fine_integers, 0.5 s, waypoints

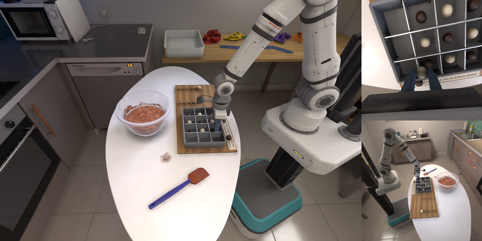R 402 -160 86, -2 0 -100, -49 -87 1, 26. Base. Camera 818 307 688, -32 -65 -69, -90 44 1
40189,-15988,8593,30369,-7945,-239,2608,0,0,0

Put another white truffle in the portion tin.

41632,-12306,8353,30797,-6437,-175,2585,-8,0,-7
